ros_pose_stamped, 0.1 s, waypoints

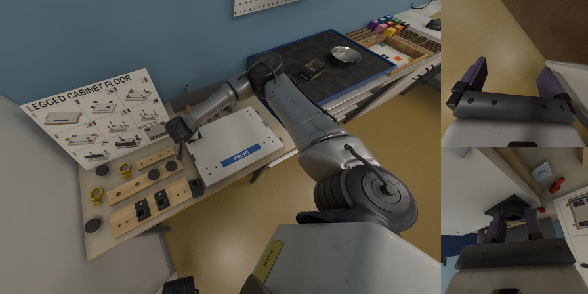R 542 -251 898, 29 -38 -88, 80 60 0, 36. L 78 362 393, -31 43 -84, 93 31 -19, 94. Base. Head -51 62. Camera 200 -50 1469, 30 -37 -88, -78 -63 0
right_pose: {position: {x: 0.5417, y: -0.2515, z: 0.8977}, orientation: {x: 0.432, y: 0.867, z: -0.111, w: 0.221}}
right_gripper: {position: 0.0363}
left_pose: {position: {x: 0.0781, y: 0.3615, z: 0.3928}, orientation: {x: -0.582, y: -0.764, z: -0.082, w: 0.267}}
left_gripper: {position: 0.0940}
base: {forward: 0.0000, left: 0.0000, turn_left: 0.000}
head: {pan: -0.893, tilt: 1.081}

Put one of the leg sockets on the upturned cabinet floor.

right_pose: {position: {x: 0.5414, y: -0.2507, z: 0.8977}, orientation: {x: 0.428, y: 0.870, z: -0.109, w: 0.219}}
right_gripper: {position: 0.0491}
left_pose: {position: {x: 0.0783, y: 0.3618, z: 0.3927}, orientation: {x: -0.575, y: -0.768, z: -0.082, w: 0.269}}
base: {forward: 0.0003, left: -0.0001, turn_left: 0.001}
head: {pan: -0.891, tilt: 1.081}
